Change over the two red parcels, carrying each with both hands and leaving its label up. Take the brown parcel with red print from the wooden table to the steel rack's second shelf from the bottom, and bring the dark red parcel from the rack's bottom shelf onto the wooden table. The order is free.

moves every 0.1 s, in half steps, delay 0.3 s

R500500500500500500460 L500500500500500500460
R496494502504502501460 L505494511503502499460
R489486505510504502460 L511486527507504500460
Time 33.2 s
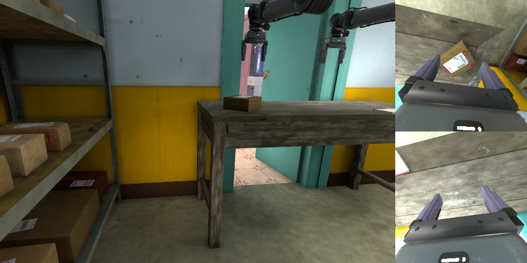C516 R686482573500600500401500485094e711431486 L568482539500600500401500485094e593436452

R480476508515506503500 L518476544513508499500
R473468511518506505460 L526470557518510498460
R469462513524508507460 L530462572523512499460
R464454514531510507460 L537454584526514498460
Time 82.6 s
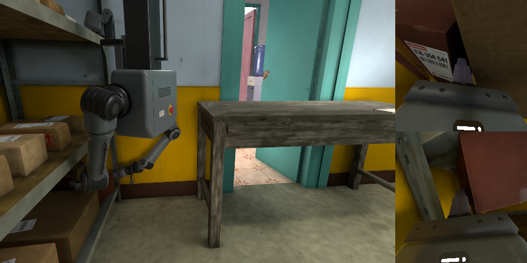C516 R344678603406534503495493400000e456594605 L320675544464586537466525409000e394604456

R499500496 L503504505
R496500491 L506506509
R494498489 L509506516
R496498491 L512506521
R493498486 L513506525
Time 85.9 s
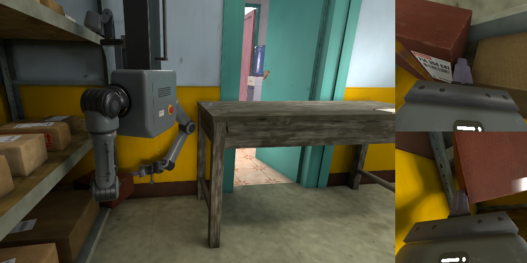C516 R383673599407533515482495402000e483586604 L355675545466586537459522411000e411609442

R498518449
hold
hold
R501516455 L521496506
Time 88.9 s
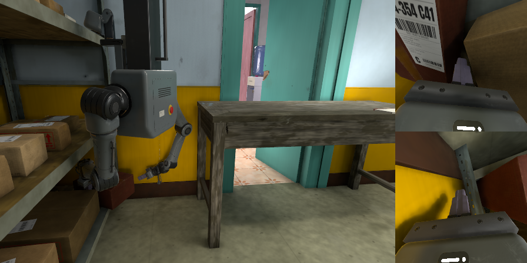C516 R390692622412546509485490402000e475588607 L336674545483593533461524411000e403605460

R490502498500502498500
R480506496498506498500
R473508494496508497500e497512487
R464508495496510497500e498516479
R459510491497512495500e497518475
R453508490495512493500e495520473
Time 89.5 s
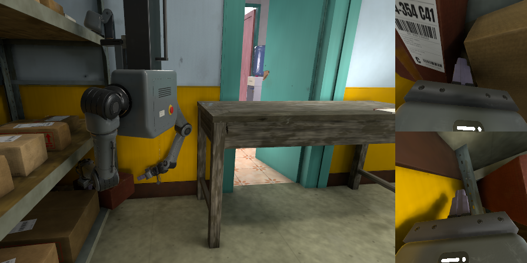C516 R387693622413547511482489402000e475589605 L336674545483593533461524411000e403605460

R449506491493512493500e497522467
R449502491492510490500e497524463
R453498490492510490500e496524458
R457494491490508490500e495524456
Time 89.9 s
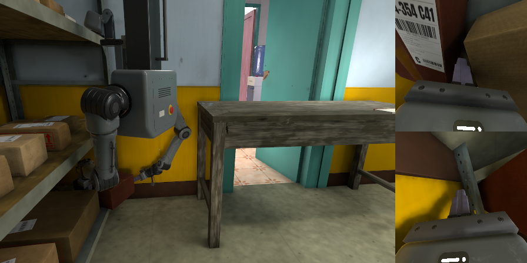C516 R379695620415551516475488404000e474592601 L336674545483593533461524411000e403605460

R463490492490504490500e496524452
R470484496490502490500e496522450
R482480498492500490500e496520448
R492478500494496491500e496520448
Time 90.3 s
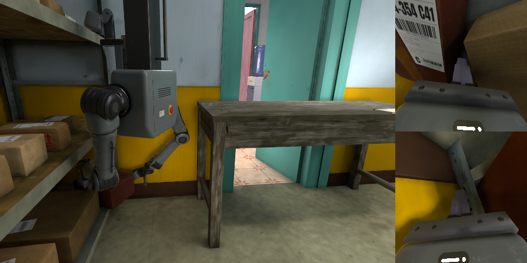C516 R367694618421559518466483408000e473599589 L336674545483593533461524411000e403605460

R506478501494494491500e497518446
R518476504496492491500e495514446
R528478502496490491500e494512448
R538482502498490491500e496510450
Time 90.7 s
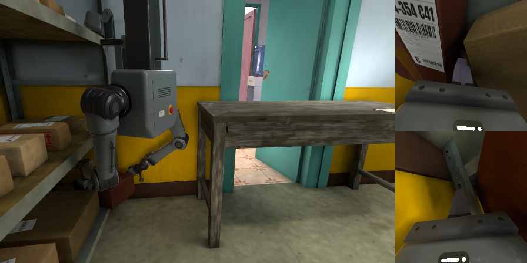C516 R364689618425565514466480408000e472603578 L336674545483593533461524411000e403605460

R545486499500490492500e498508453
R550488496501488494500e497506456
R552490494501488494500e496504458
R553494492501490494500e497502465
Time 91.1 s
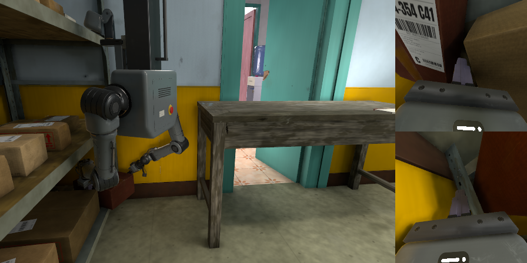C516 R371685618429571507471481406000e472605566 L336674545483593533461524411000e403605460

R547496491501492494500e498502471
R538498492501492494500e497502475
R530498494501494496500e497500483
R519498496e498500489
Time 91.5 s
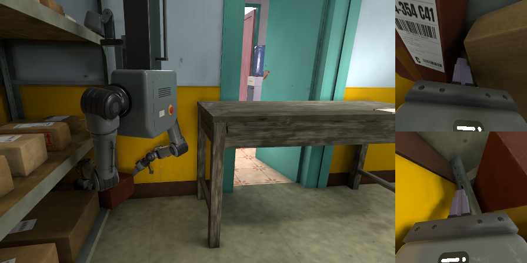C516 R382683617432574502478483404000e471606558 L336674545483593533461524411000e403605460

R511500498500498498500e499500494
hold
hold
R484498499
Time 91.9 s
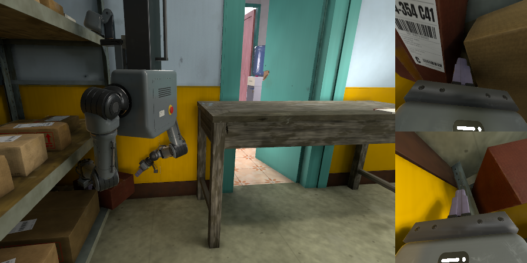C516 R388682616434575500481484403000e471606555 L336674545483593533461524411000e403605460

R468494497
R452492496
R442490494
R432490492
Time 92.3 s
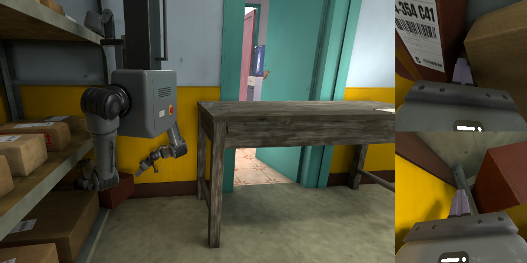C516 R387682616435576500482484403000e469607555 L336674545483593533461524411000e403605460

R428488493
R436488495
R448490495
R462494496
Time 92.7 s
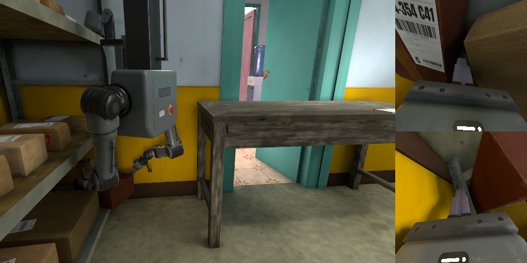C516 R375680614435576500482484403000e464608556 L336674545483593533461524411000e403605460

R470496496
R472496496
R474496497498500502500
R484496499
